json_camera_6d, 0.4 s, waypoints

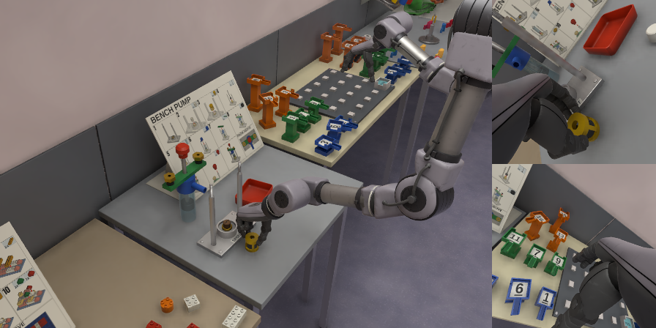R 391 -315 1649, -1 82 58, -68 -43 60, 96, tips 15 -12 123, 26 105 124, 5 106 125, -16 106 122, -40 102 103. L 18 201 1317, -15 88 46, 70 42 -58, 32, tips 15 -21 124, 22 -69 126, 5 -68 125, -12 -43 56, -28 -40 51. Base. Camera 966, 1 -82 -58
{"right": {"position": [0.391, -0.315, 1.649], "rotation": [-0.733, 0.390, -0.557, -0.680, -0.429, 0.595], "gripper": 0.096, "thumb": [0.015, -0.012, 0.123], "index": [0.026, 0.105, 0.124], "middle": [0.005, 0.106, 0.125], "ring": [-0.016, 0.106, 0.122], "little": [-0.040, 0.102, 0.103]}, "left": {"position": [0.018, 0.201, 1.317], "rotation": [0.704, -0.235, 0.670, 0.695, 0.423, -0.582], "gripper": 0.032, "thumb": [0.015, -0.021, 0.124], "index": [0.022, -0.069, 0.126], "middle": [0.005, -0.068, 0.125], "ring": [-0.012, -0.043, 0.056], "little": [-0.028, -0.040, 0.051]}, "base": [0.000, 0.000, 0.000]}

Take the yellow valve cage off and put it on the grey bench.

{"right": {"position": [0.391, -0.315, 1.649], "rotation": [-0.733, 0.390, -0.557, -0.680, -0.429, 0.595], "gripper": 0.096, "thumb": [0.015, -0.012, 0.123], "index": [0.026, 0.105, 0.124], "middle": [0.005, 0.106, 0.125], "ring": [-0.016, 0.106, 0.122], "little": [-0.040, 0.102, 0.103]}, "left": {"position": [0.018, 0.201, 1.317], "rotation": [0.698, -0.239, 0.675, 0.701, 0.419, -0.577], "gripper": 0.037, "thumb": [0.015, -0.018, 0.125], "index": [0.023, -0.071, 0.126], "middle": [0.005, -0.071, 0.125], "ring": [-0.012, -0.043, 0.056], "little": [-0.027, -0.040, 0.051]}, "base": [0.000, 0.000, 0.000]}
